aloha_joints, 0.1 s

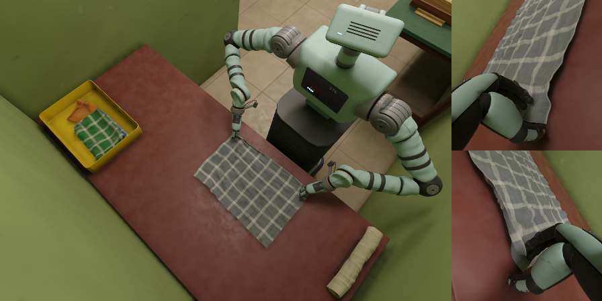R joints 8 63 -36 134 45 -62 47, 333 -212 16, 0 0 -100, 84 54 0, 34, tips 13 16 104, 18 63 106, 3 63 105. L joints 2 64 -35 137 38 -63 55, 314 223 14, 1 0 -100, -89 46 0, 34, tips 13 -16 104, 18 -63 105, 4 -63 105. Torso joints 248. Base. Camera 806 182 1178, -29 -28 -91, -72 69 1
[0.037, 1.124, -0.616, 2.390, 0.670, -1.102, 0.955, 0.43, 0.013, -0.016, 0.104, 0.018, -0.063, 0.105, 0.004, -0.063, 0.105, 0.132, 1.106, -0.634, 2.335, 0.790, -1.077, 0.815, 0.42, 0.013, 0.016, 0.104, 0.018, 0.063, 0.106, 0.003, 0.063, 0.105, 0.248, 0.000, 0.000, 0.000]

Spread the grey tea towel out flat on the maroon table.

[0.021, 1.133, -0.610, 2.400, 0.663, -1.096, 0.958, 0.43, 0.013, -0.016, 0.104, 0.018, -0.063, 0.105, 0.003, -0.062, 0.105, 0.116, 1.116, -0.629, 2.343, 0.784, -1.066, 0.814, 0.41, 0.013, 0.016, 0.104, 0.018, 0.061, 0.105, 0.003, 0.063, 0.105, 0.248, 0.000, 0.000, 0.000]
